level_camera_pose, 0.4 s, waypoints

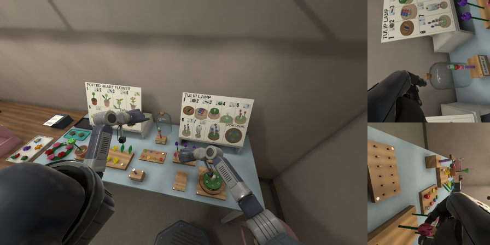R 3 683 388, -16 78 60, -96 0 -26, 9, tips 15 29 124, 15 63 125, 6 44 71, -10 40 63, -21 39 56. L -269 517 523, -27 77 58, -91 0 -42, 72, tips 15 12 123, 16 -105 124, 6 -44 75, -10 -40 66, -22 -39 60. Base. Camera 1572, 0 71 71, 100 0 0
R501671347484578560404500474009t500500500i500500500m500500500r500500500l500500500 L433629381473577558409500458072t500500500i500500500m500500500r500500500l500500500 B500500500

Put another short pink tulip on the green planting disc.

R503657345484578560404500474000t501513497i502488496m500500495r500501495l500501496 Ll501500500
